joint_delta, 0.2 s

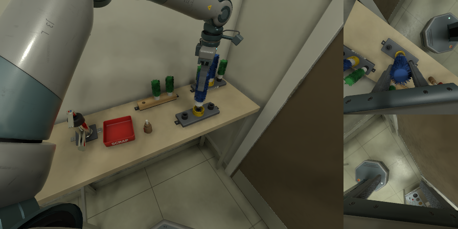R joints 28 105 -7 131 -66 97 -142, 335 -477 250, 0 0 -100, 0 -100 0, 128. L joints 121 6 -129 77 -49 69 136, 671 26 194, -1 1 -100, -100 9 1, 51. Torso joints 686. Base. Head 15 47. Camera 132 17 561, 66 18 -73, 26 -97 0

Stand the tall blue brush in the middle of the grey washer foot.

R500500500501501500501500 L501495492504503486542495 B500500500
